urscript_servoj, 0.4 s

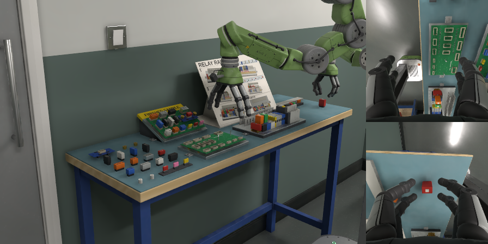R joints 27 -31 54 81 135 134 -79, 362 -322 67, 0 8 -100, -100 -5 0, 45, tips 18 -31 147, 18 30 146, -18 31 146, -18 -31 147. L joints 58 -23 71 66 118 150 -122, 279 518 164, 0 0 -100, 100 -4 0, 126, tips 18 74 147, 18 -74 147, -18 -74 147, -18 74 147. Torso joints 831. Base. Camera -622 1595 545, 69 -66 -29, -69 -72 -1
servoj([0.4781, -0.5426, 0.9404, 1.4067, 2.3542, 2.3340, -1.3740]) # right
rq_move(164) # right
set_thumb([0.018, -0.031, 0.147]) # right
set_index([0.018, 0.030, 0.146]) # right
set_middle([-0.018, 0.031, 0.146]) # right
set_ring([-0.018, -0.031, 0.147]) # right
servoj([1.0175, -0.4081, 1.2410, 1.1498, 2.0671, 2.6152, -2.1375]) # left
rq_move(0) # left
set_thumb([0.018, 0.074, 0.147]) # left
set_index([0.018, -0.074, 0.147]) # left
set_middle([-0.018, -0.074, 0.147]) # left
set_ring([-0.018, 0.074, 0.147]) # left
set_torso([0.831])
set_base([0.000, 0.000, 0.0000])

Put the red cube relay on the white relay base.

servoj([0.4836, -0.5074, 0.8609, 1.3952, 2.4184, 2.2454, -1.3111]) # right
set_middle([-0.018, 0.032, 0.146]) # right
set_ring([-0.018, -0.030, 0.147]) # right
